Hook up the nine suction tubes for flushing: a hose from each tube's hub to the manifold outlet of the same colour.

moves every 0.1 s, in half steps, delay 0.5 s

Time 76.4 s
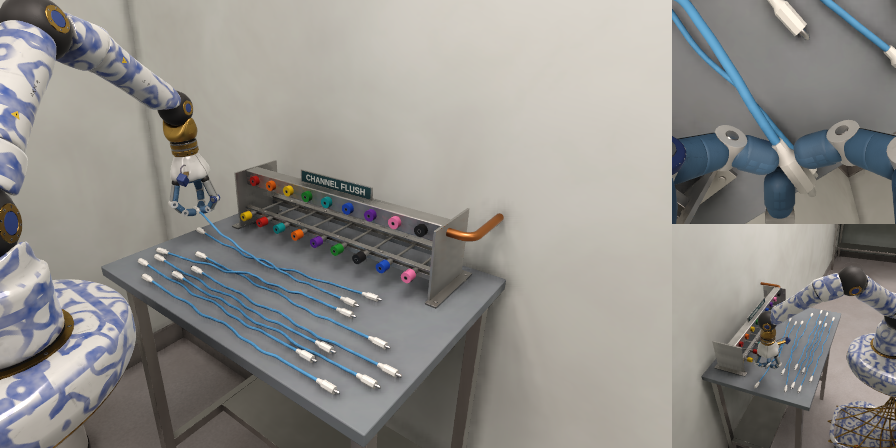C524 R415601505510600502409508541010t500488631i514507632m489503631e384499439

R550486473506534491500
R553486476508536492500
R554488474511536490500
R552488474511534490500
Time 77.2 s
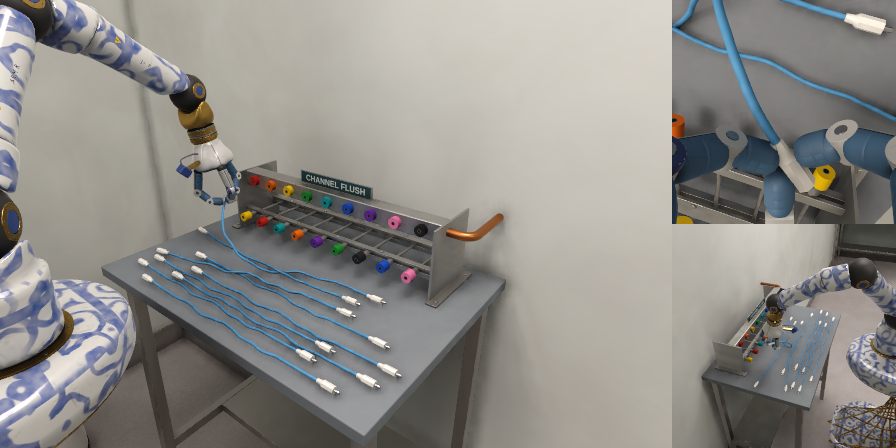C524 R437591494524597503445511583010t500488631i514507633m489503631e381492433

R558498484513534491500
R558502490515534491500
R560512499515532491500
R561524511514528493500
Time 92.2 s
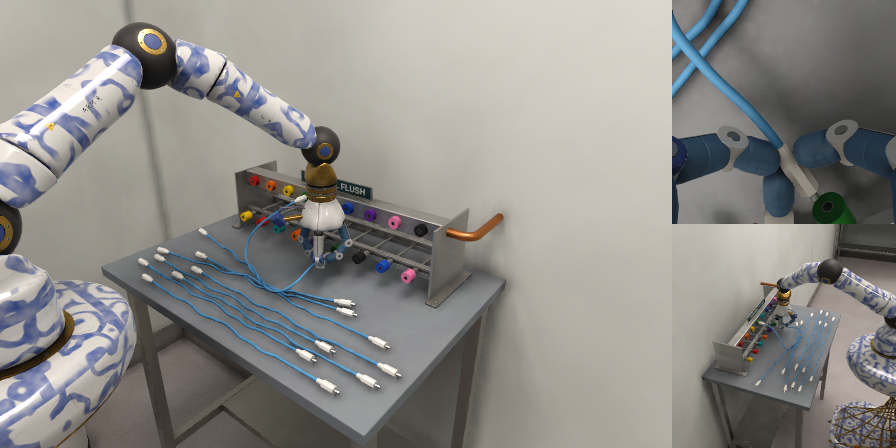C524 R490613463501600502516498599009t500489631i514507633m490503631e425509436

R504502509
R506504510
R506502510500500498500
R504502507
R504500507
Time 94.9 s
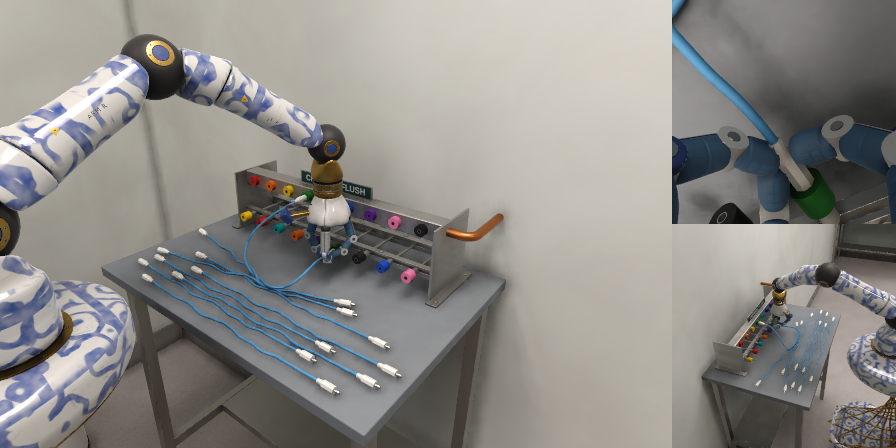C524 R494613468503600503516497599007t500489631i515504632m492498630e427513438

Rt500504497m509500495e494504507
Rt500504498i487494492
Rm509500495
Rm508499496
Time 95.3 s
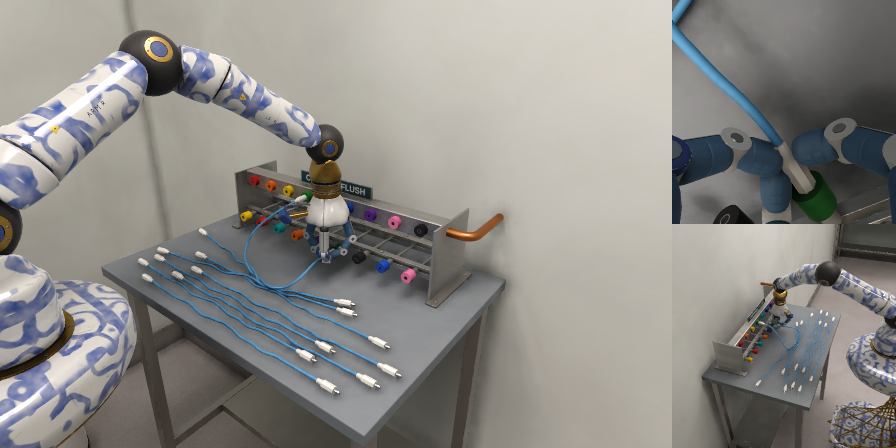C524 R493613468503600503516496599006t500491631i514506634m491500631e426511437

Rt500500499i491497494m503501497
R497500497t500493501i499501497m496506500
R495500495t500488502i504504498m490509501
R493498494t500487503i505504499m490509502
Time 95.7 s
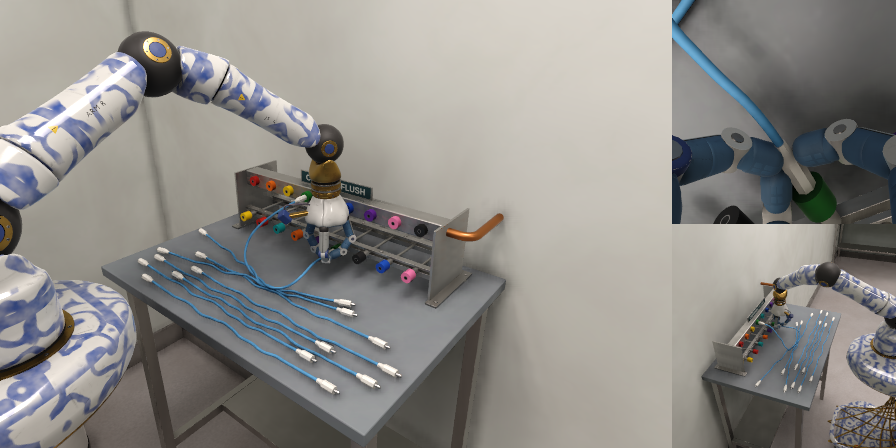C524 R493613467503600503516496599006t500491631i514507634m491500631e425512438

R493496494t500492501i506503500m492509502
R492494492t500497500i503501501m497505501
R486480482t500500499i501500500m500502500
R477462476500496500500
R468444473500486500500m501499500
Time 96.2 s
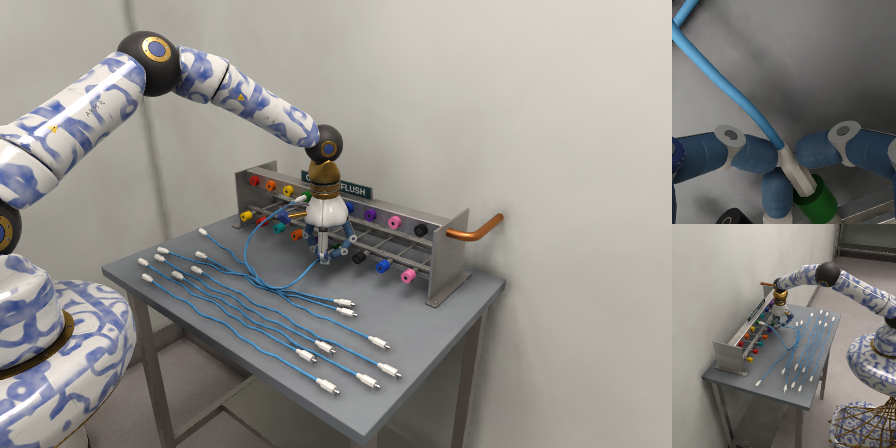C524 R493613467503600503516497599015t500485632i515509632m487504631e425511438

R462434478498476500500
R464438487498468500500
R468446494500464502500
R471450501500462502500
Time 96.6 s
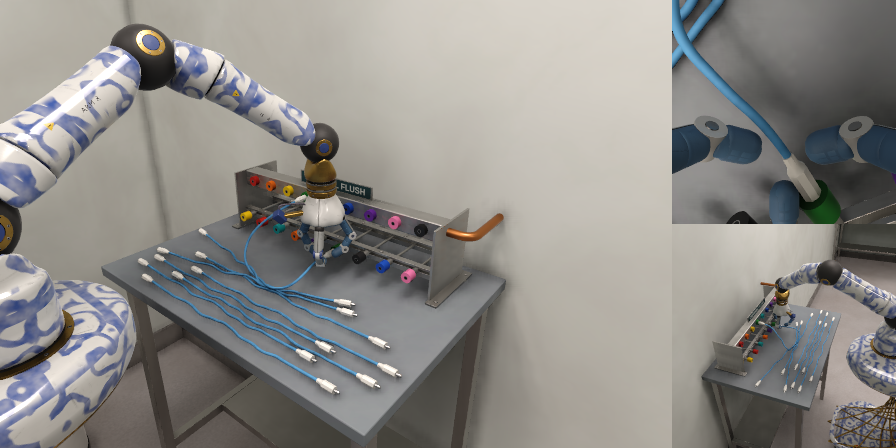C524 R491611465503600503516496599030t500477633i520511633m480512633e423508437

R472452503498462500500
R473454508498462500500e478476482
R472456512500462500500e480478483
R468458513500462500500e480476481
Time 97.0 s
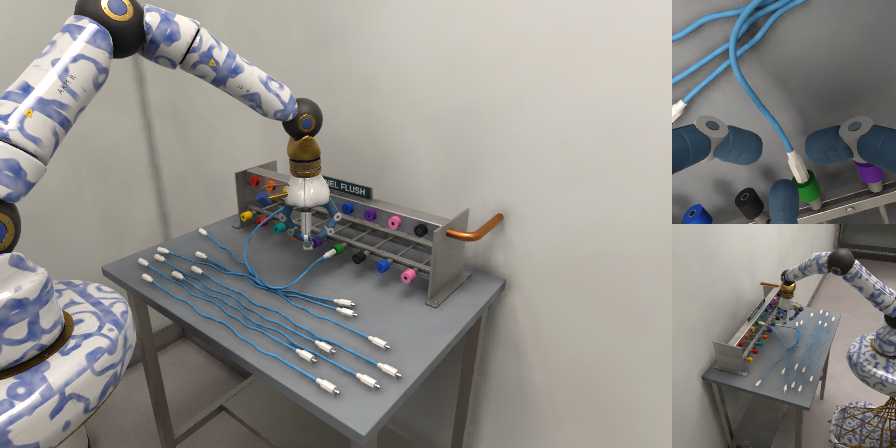C524 R483598460503600504500496600028t500478632i519511633m481511633e416496430

R464462514500462500500
R461466515500462500500
R459470516500462500500
R457476516498464500500
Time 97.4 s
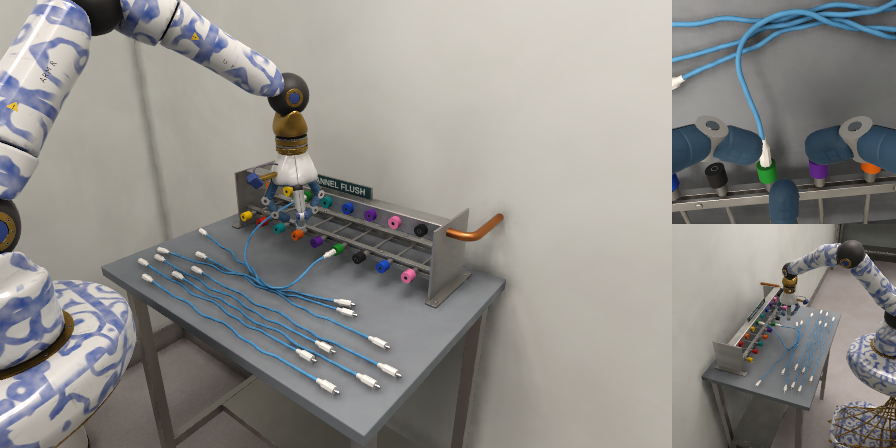C524 R477588461502600504471497596028t500478632i519511633m481511633e411488425

R454482517498464500500
R451486521500462500500
R450490518500462500500
R450496518500462500500
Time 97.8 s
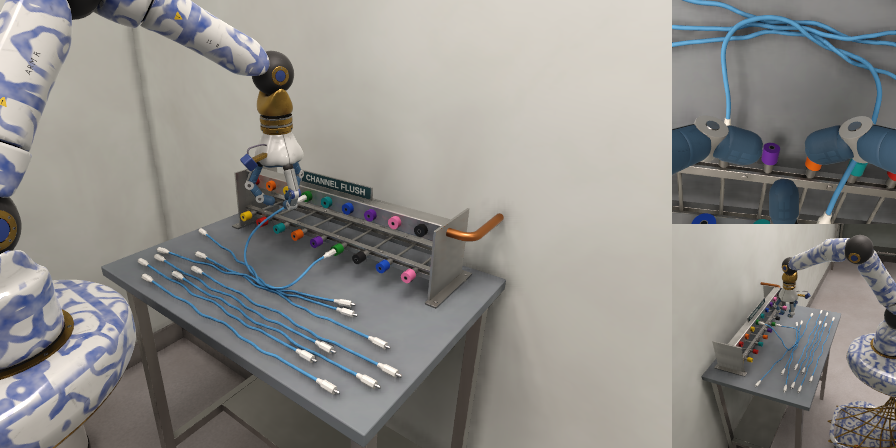C524 R469580464501600505445497584028t500478632i519511633m481511633e407483420

R450498520500462500500
R450498520500462500500
R450498518500464500500
R450500518500464500500
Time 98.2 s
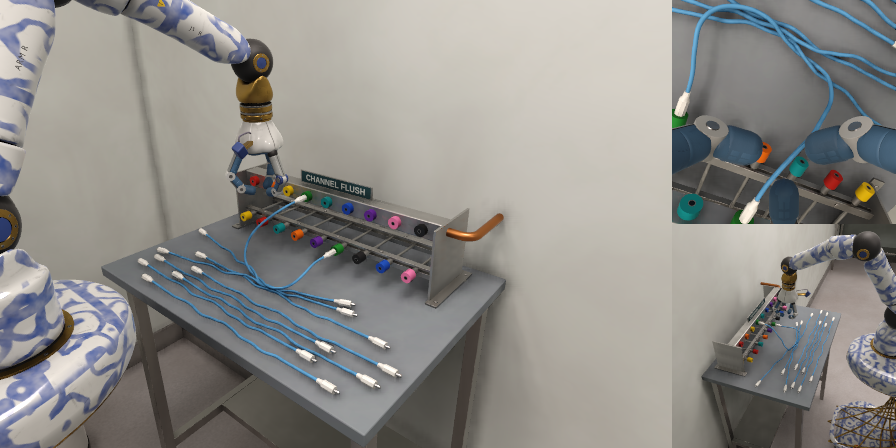C524 R459575468501600505424498565028t500478632i519511633m481511633e403480416

R450500518498462500500e483500502
R450502520498462500500e483500504
R450502520500462500500e487500501
R452506519500462500500
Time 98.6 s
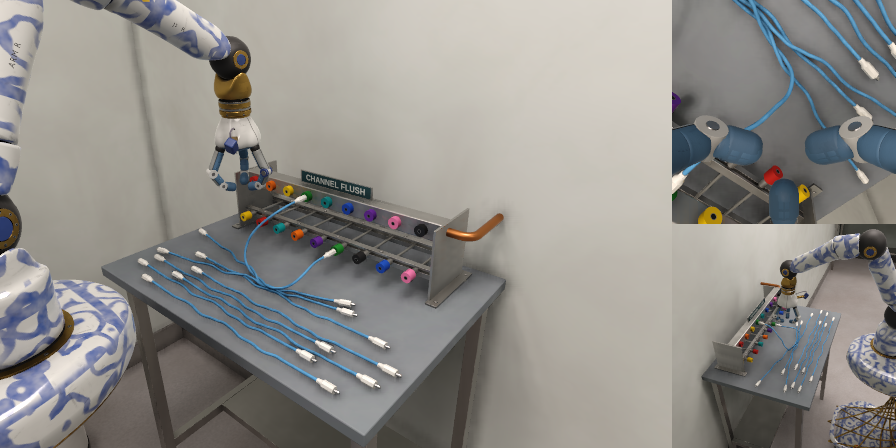C524 R448575472500600504408498540028t500478632i519511633m481511633e400478414

R452510519500464500500
R452518519500464500500
R454522517500462500500
R459528516500462500500
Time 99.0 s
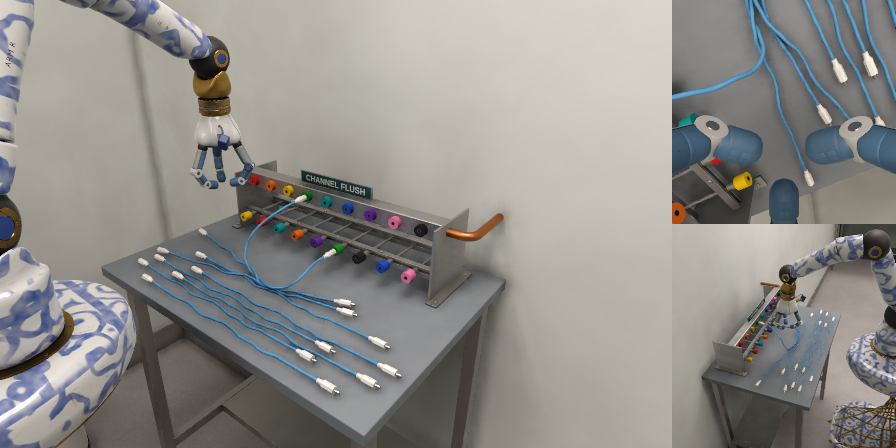C524 R437575477499600503401499513028t500478632i519511633m481511633e396477414

R461532515500462500500
R464538514500462500500
R468540511500464500500
R473544510500464500500
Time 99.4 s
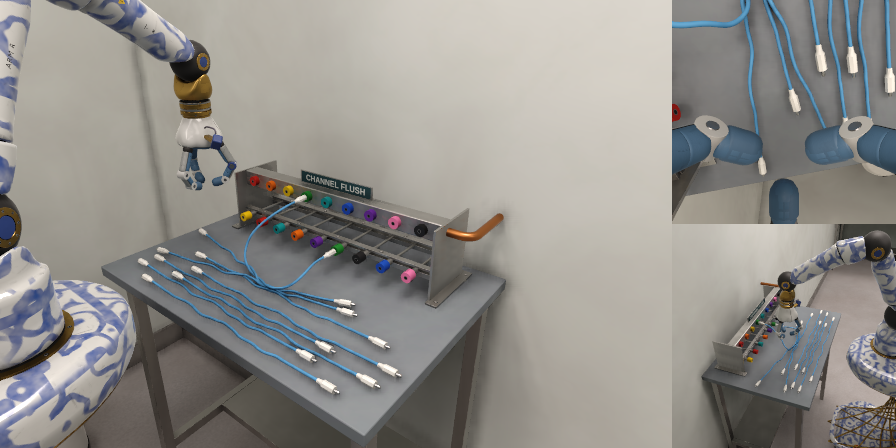C524 R426577481499600503401499485028t500478632i519511633m481511633e394478415

R475546510500462500500
R475546510500462500500e496518526
R475546510500462498500
R475546510500462498500
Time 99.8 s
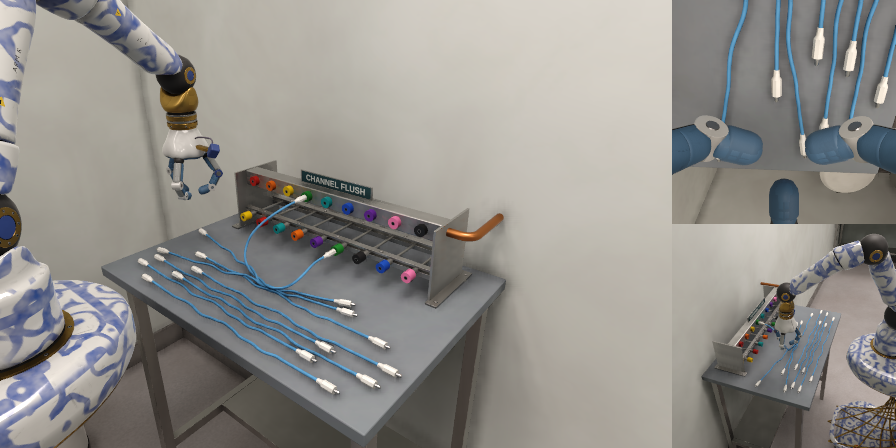C524 R418584484499600502410500457028t500478632i519511633m481511633e393480418

R471546509500464500500
R462552513500466500500e509526529
R454558519500470498500e515532533
R451552521500480500500e504530532
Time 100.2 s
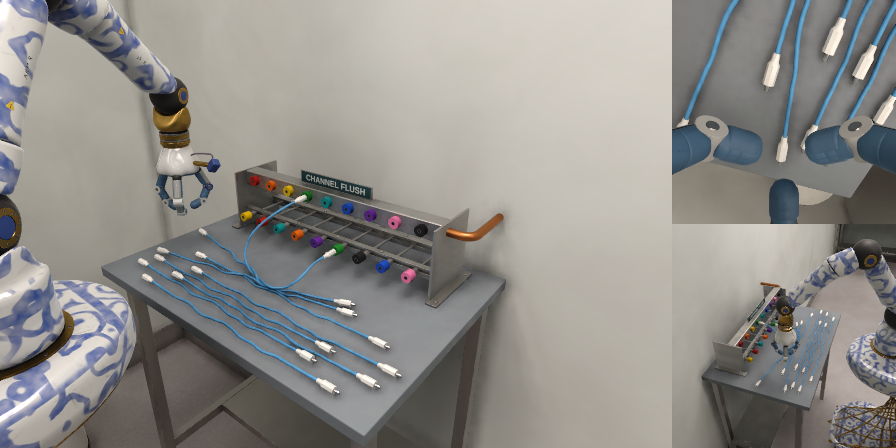C524 R412594486498600501426499433028t500478632i519511633m481511633e393483423

R457538516e492524525
R473518510
hold
hold
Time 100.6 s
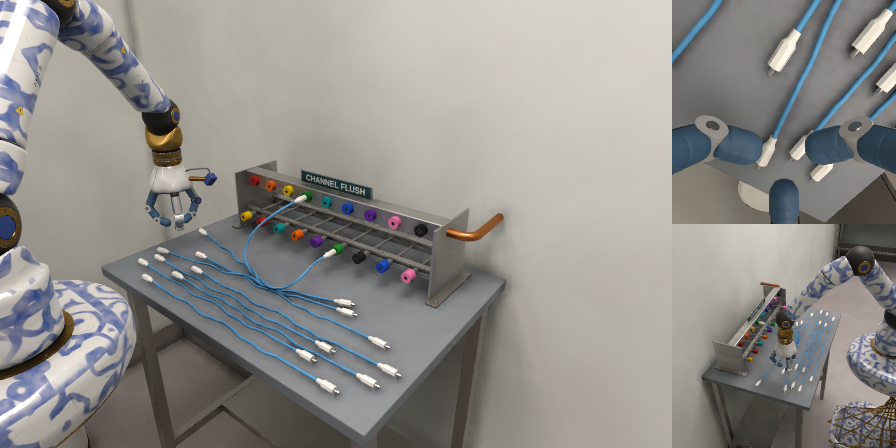C524 R405605489499600500447500415028t500478632i519511633m481511633e394488429

hold
R497514497
R491530496500502498500
R490540498500504498500
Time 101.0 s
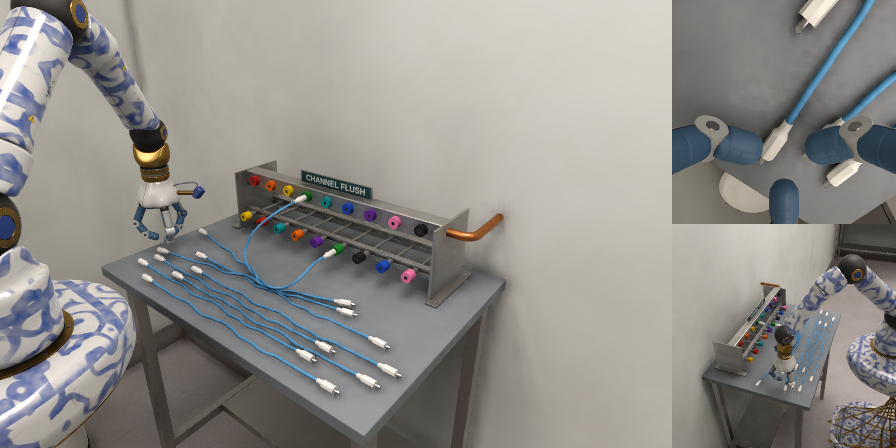C524 R396614493499600500455499411028t500478632i519511633m481511633e393494435

R494540499
R498532500
R499524498
R498512500
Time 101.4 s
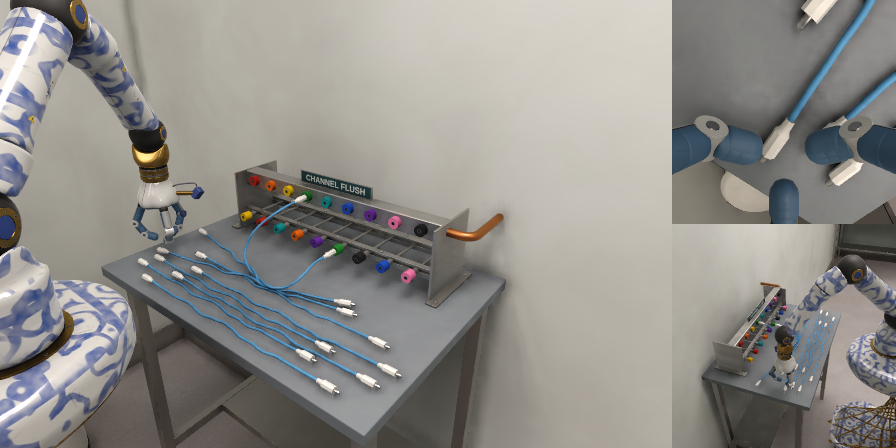C524 R396615492499600500455499411028t500478632i519511633m481511633e393494435

R500504500
R500504500500502500500t500504501i496498501m504498501
hold
Rt500504501
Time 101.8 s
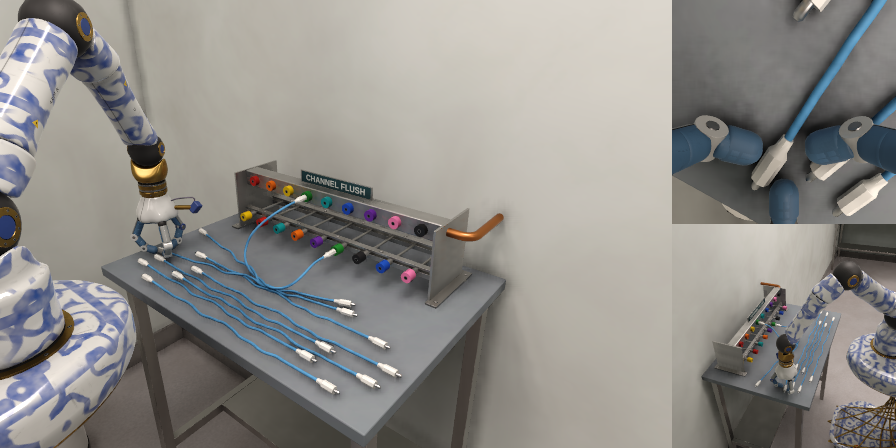C524 R395623492500600500453500412028t500478632i519511633m481511633e392498439

Rt500504500i496498500m504497500
Ri496498500m504497500
Rt500498500i496498500m499500500
Rt500499500i499500500m501499500
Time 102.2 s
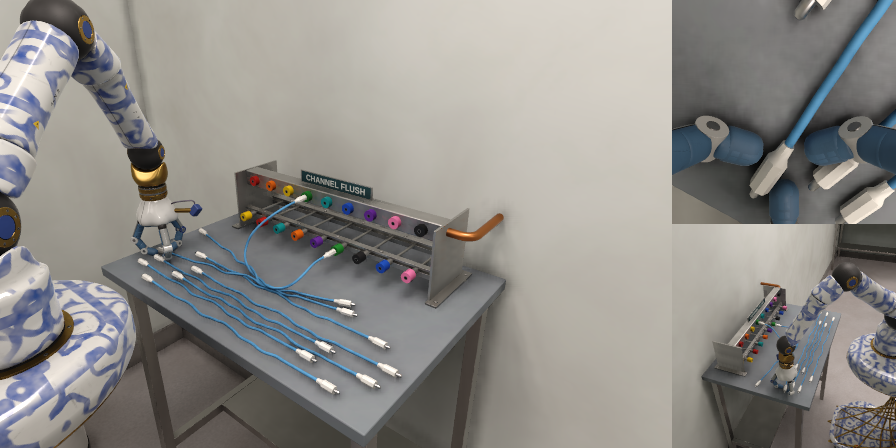C524 R394624492500600500452500412026t500479632i519510632m482511632e392499440

Rt500502499i498499498m503498498
Rt500505498i496498497m506496497
hold
Ri497497498
